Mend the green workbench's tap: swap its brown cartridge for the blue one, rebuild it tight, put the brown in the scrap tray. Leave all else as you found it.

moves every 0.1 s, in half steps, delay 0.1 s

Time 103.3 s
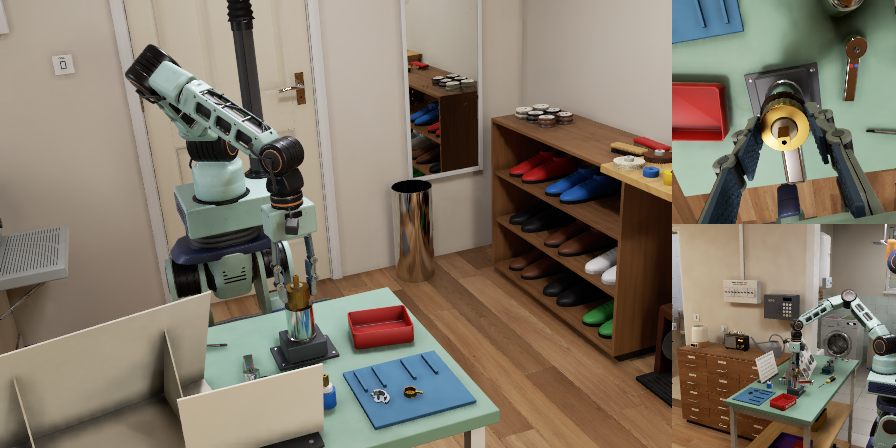C522 R465671589502600498411501455048e399567637

R504506502501488503500
hold
hold
R504506502502500501517
hold
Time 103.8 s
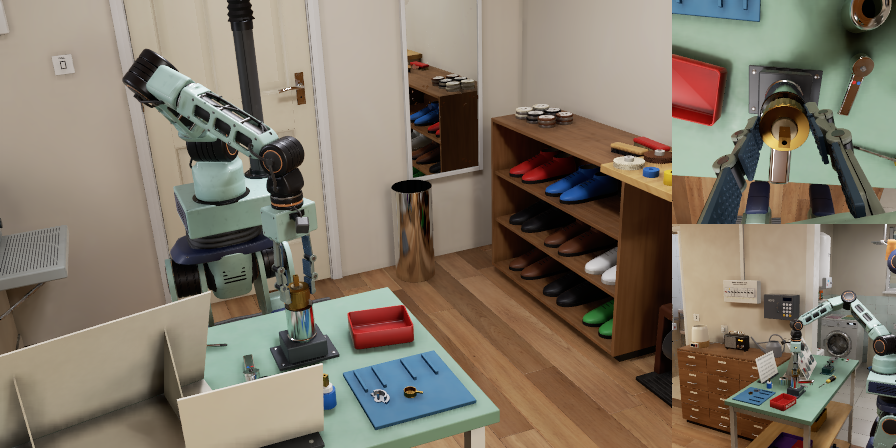C522 R465671589502600499420500440048e398568636

hold
hold
hold
hold
R500498500499514502500
R499496502499540502500e506490505
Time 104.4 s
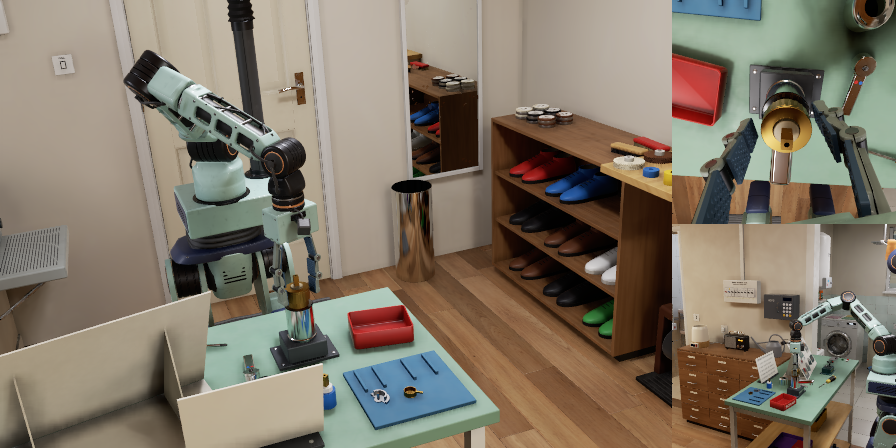C522 R466672589501600499420501440066e399569635

R499496502500568500500
R498498499500594500500
R501498498500608500500
R502498501498612499500
R500500500498614499500
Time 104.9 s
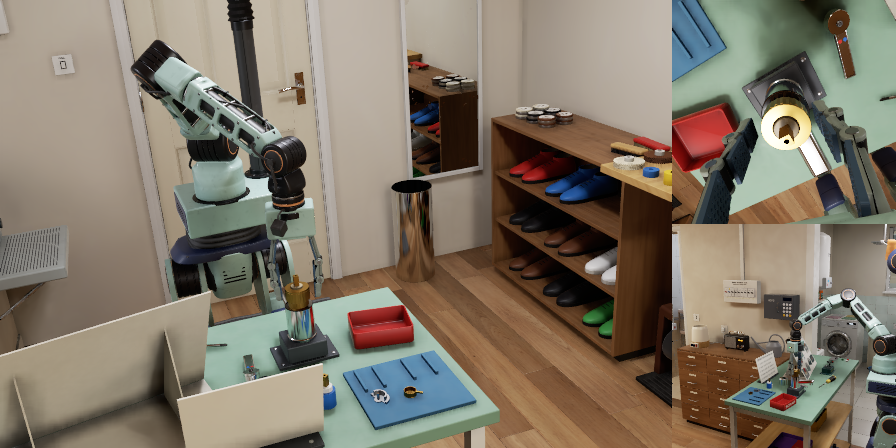C522 R466671589501600499400501505066e403564639

R498500499500614500500
R498500499500612500500
R500500500500612500500e526486516
R499498502500612500500
R500498500500614500500
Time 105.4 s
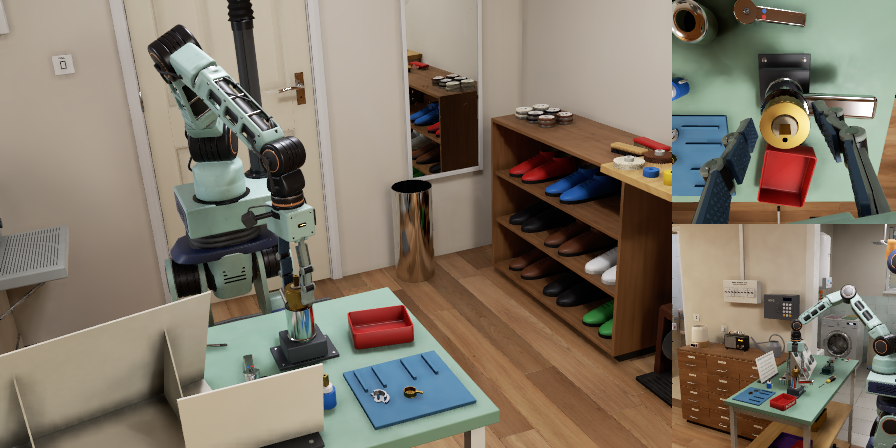C522 R466671589501600499456501590066e412558644

R500500500500612500500
R501500498500614500500
R500500500500612500500
R500498500500612500500
R500500500500612500500
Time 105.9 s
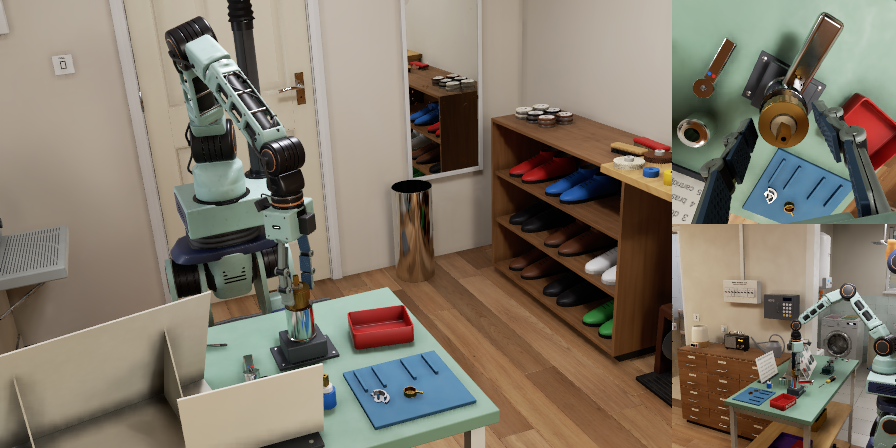C522 R466671589501600499558500581066e420554649

R500500500500612500500
R500500500500612500500e523494512
R500498500500614500500
R498500499500612500500
R500500500500610500500
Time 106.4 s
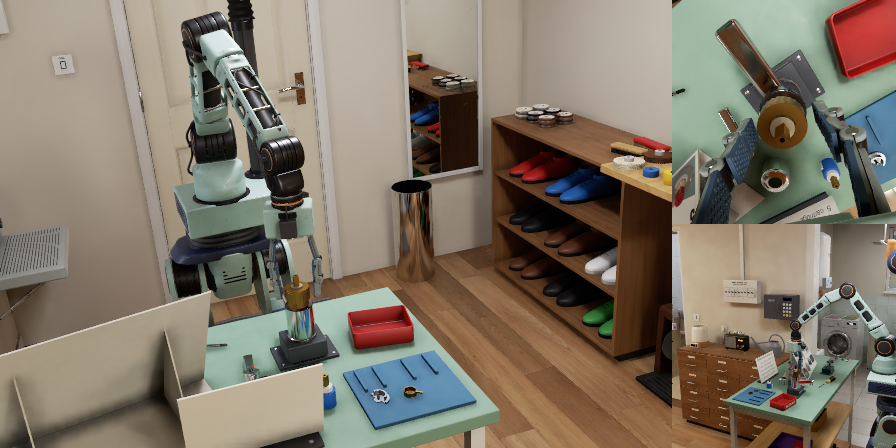C522 R466671589501600499599498488066e428552652

R500500500500612500500
R500500500500614500500
R500500500500614500500
R500498500500612500500
R500498500500612500500
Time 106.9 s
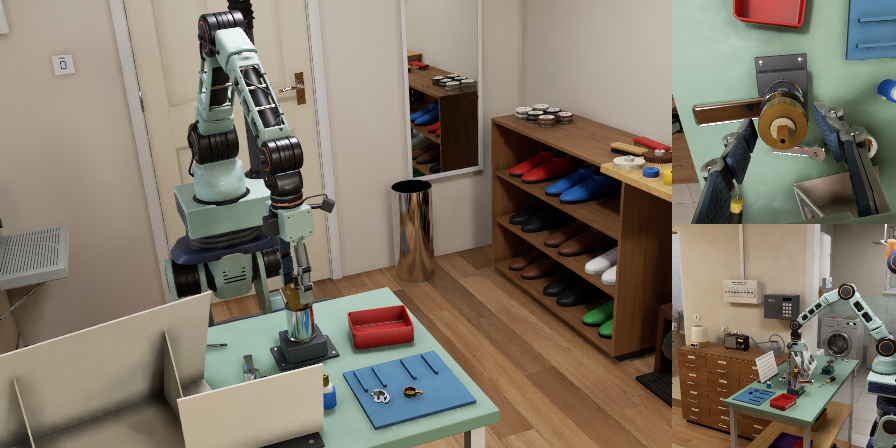C522 R466671589501600499538499407066e436551656

R500500500500614500500e522502510
R500500500500614500500
R498500499500612500500
R500500500500600500500
R500500500500580500500
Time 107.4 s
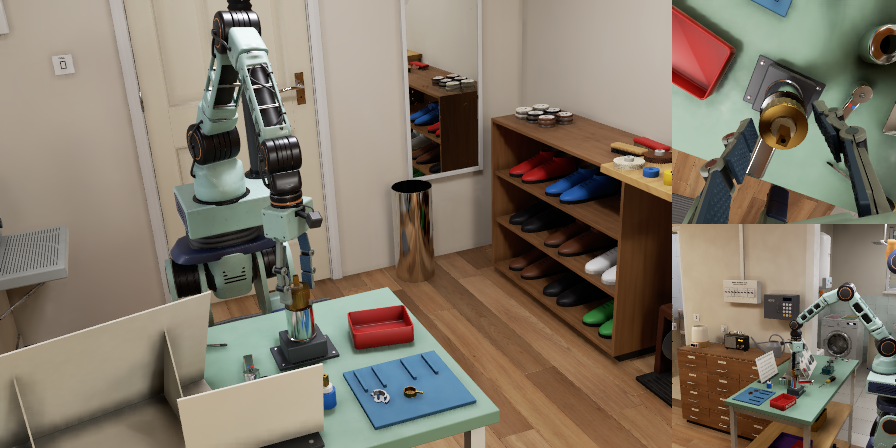C522 R466671589501600499437500423066e443552660

R500500500500552500470
R500500500499522502500
hold
R500500500500500500500
R500500500
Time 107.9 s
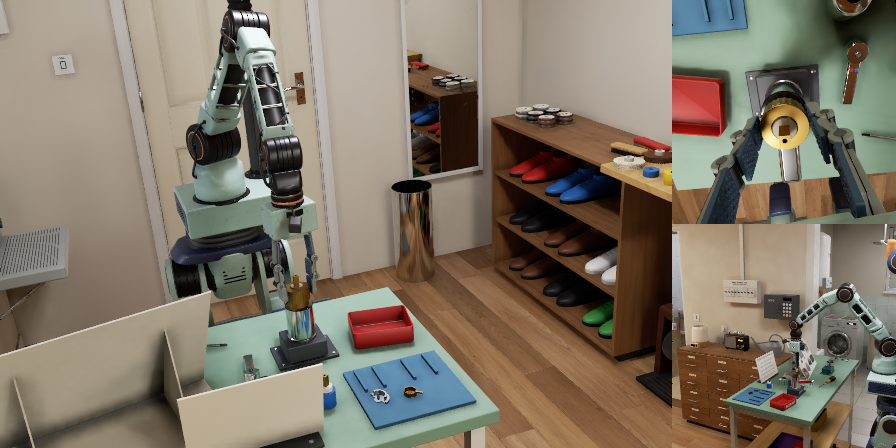C522 R466671589501600499411500455050e446553661

hold
R500500500500486500500
R500500500500460500500
R500500500500432500500
R500500500502406501500
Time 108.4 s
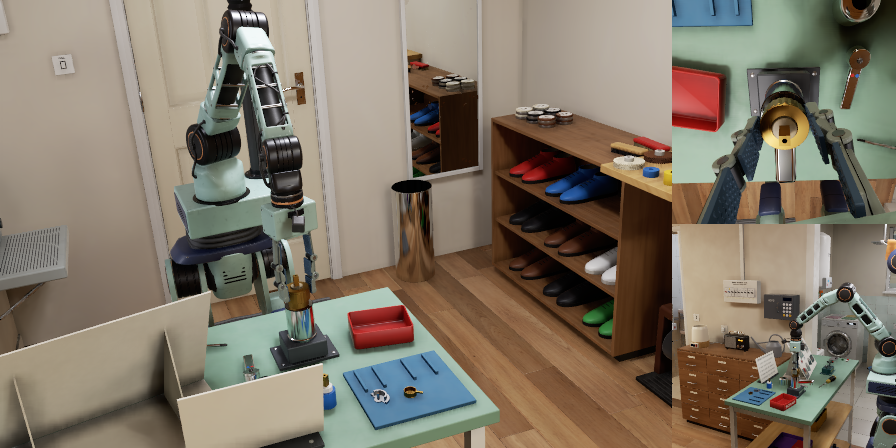C522 R466671589501600499418500443049e445552661

R500502500502392501500
R498502499500388500500
R498502499500386500500
R498502499500386500500
R499502497500386500500
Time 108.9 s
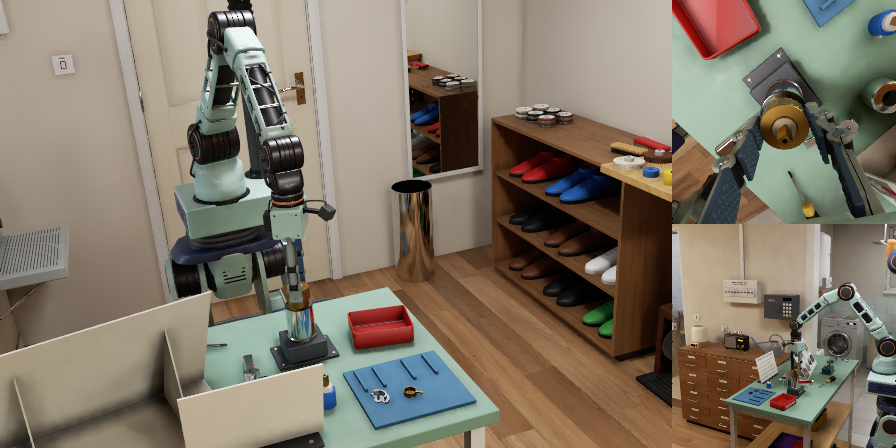C522 R466671590501600499501499400049e439551658

R499502497500386500500
R499502497500388500500
R500502496500388500500
R500502496502388501500
R500502496502388501500
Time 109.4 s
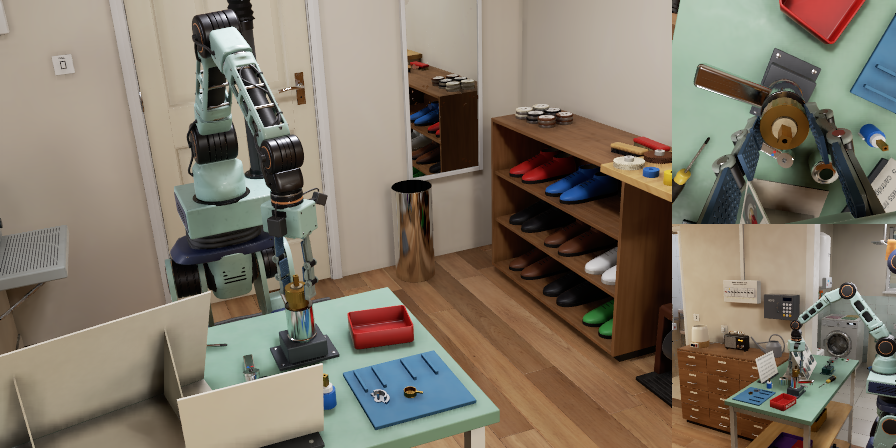C522 R466671590501600499589498453049e431551655

R500504496500386500500
R502504495500386500500
R502504495500386500500
R504504495498388499500e468508484
R504504495498386499500
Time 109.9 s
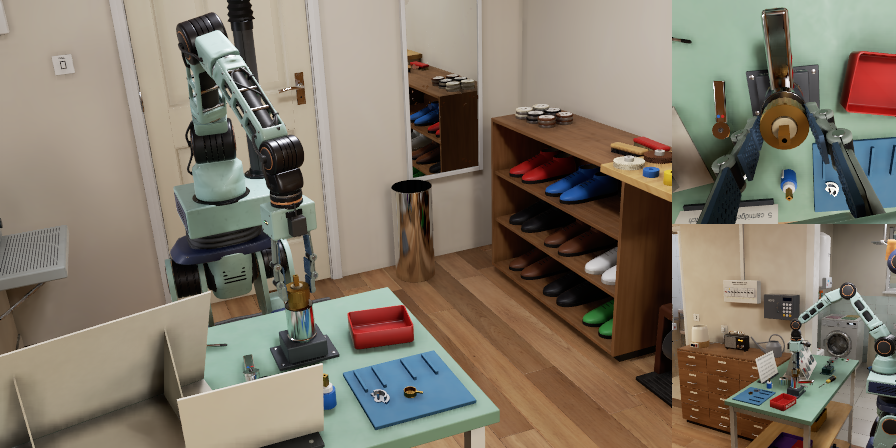C522 R465671590501600500584499555049e424553651

R505504498498388499500
R505504498500386500500
R505504498501386498500
R505504498501388498500
R506504501501386498500
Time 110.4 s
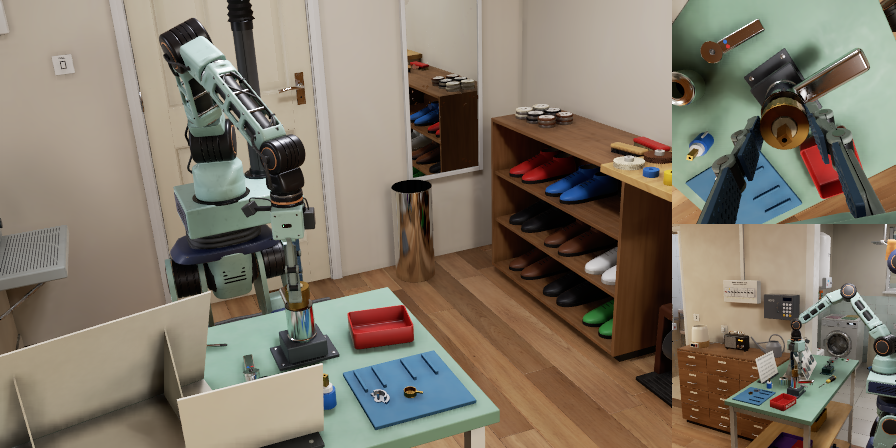C522 R465670589500600499493501600049e416555647

R506506501501386498500e464520477
R506506501501386498500
R505506502503388499500
R505506502503386499500
R505506502502386501500
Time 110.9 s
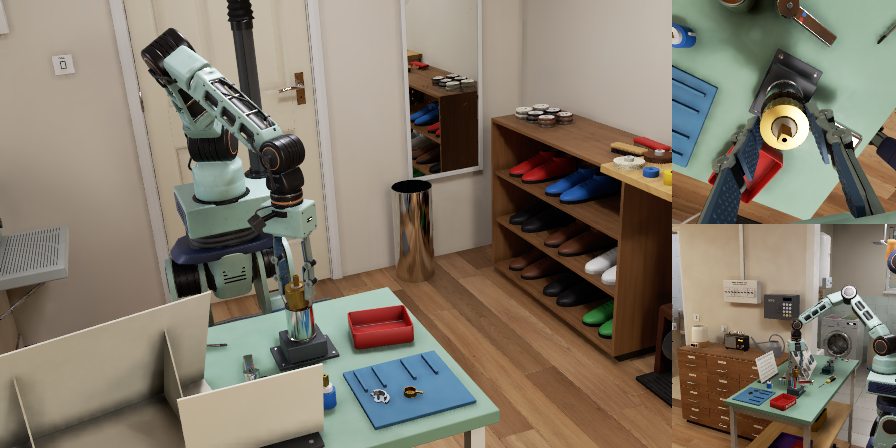C522 R465670589501600498409501541049e407560642

R505506502502388501500
R505506502502400501500
R505506504502418501500e478528481
R503506503502446501500
R503506503502476501500
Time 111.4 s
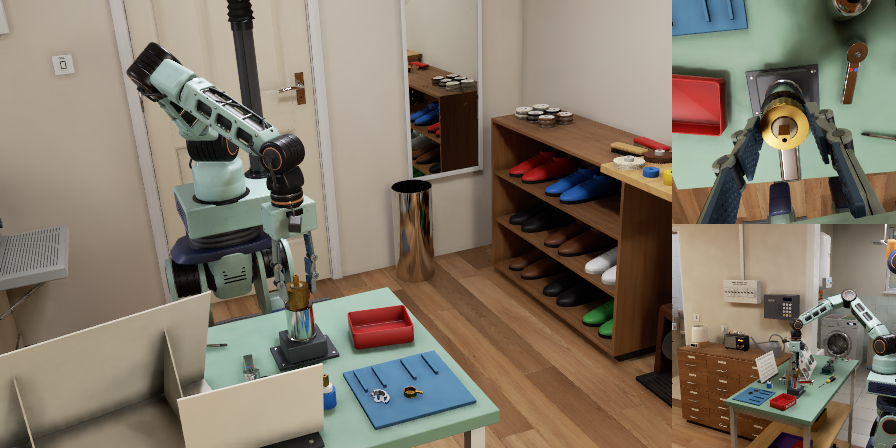C522 R465670589501600499414500450049e400566637

hold
hold
R503506503500500500517
hold
hold
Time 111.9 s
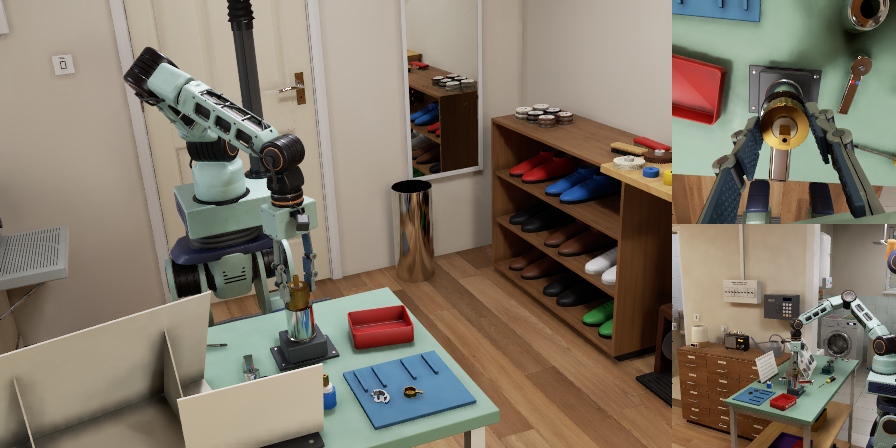C522 R466670589501600499420500440051e399567637

hold
R500500500502506501500
R500498500500526500500
R500496500500552500500
R500494500500582500500
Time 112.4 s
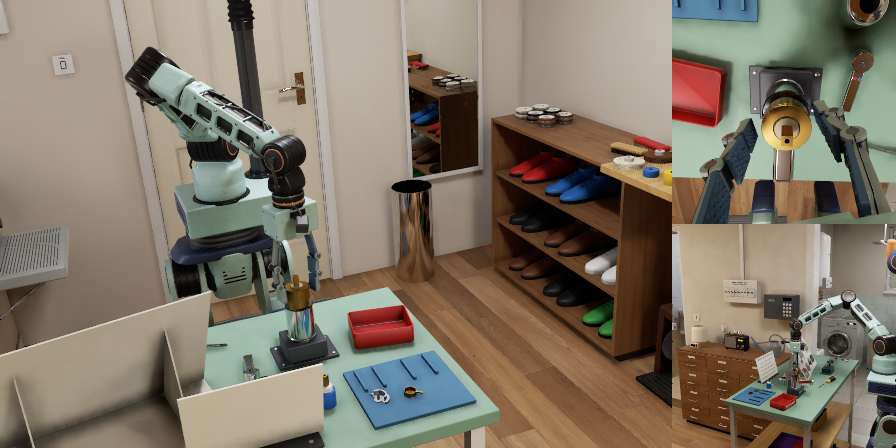C522 R466671589501600499415500447066e400567637

R500498500500602500500
R500500500500612500500
R498500499500612500500
R498498499500612500500
R500498500500614500500e528482517
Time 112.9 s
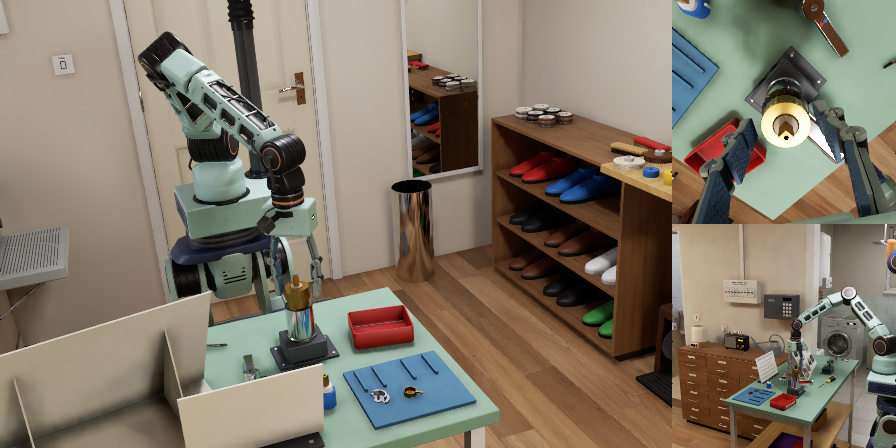C522 R466670589501600499407501536066e407560642

R500500500499612502500
R500500500500612500500
R500498500500612500500
R500500500500614500500
R500500500500614500500
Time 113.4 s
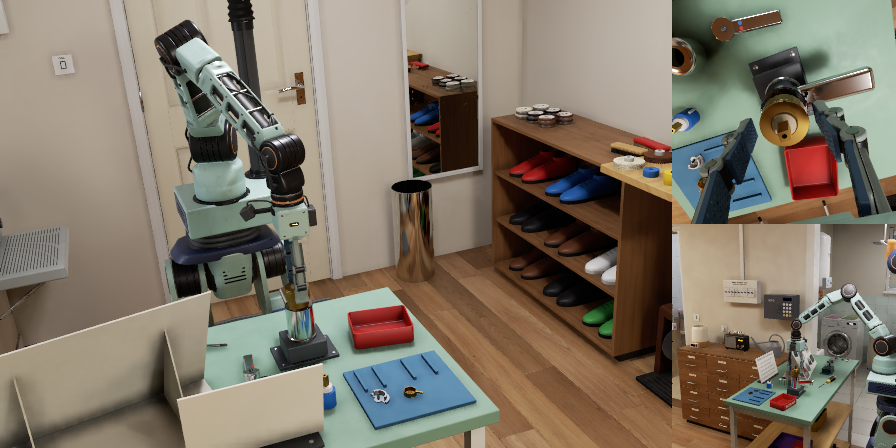C522 R466670589501600499487501599066e415555646

R500500500500612500500
R500498500500612500500
R500500500500612500500e524494511
R498500499500612500500
R498500499500614500500
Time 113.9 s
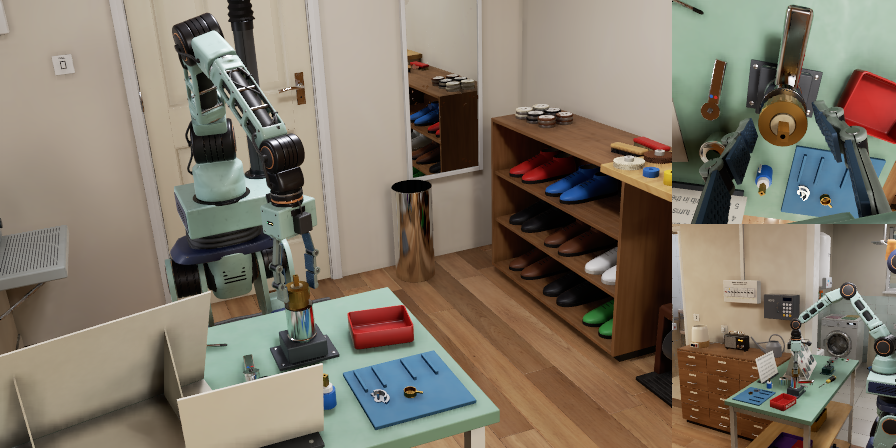C522 R466670589501600499580499559066e423553651

R500500500500614500500
R500500500500614500500
R500500500500612500500
R500498500500612500500
R500498500500612500500
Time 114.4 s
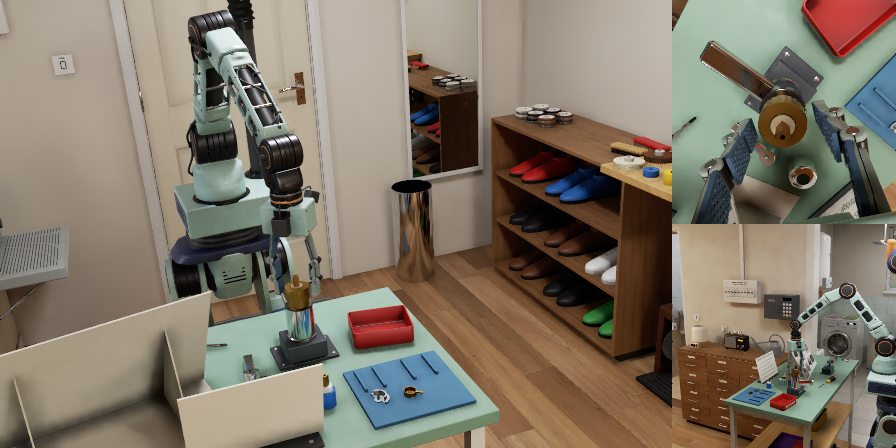C522 R466670589501600499591498458066e431551655

R500500500500612500500
R500500500500614500500
R500500500500612500500e522502510
R500500500500610500500
R498500499500612500500
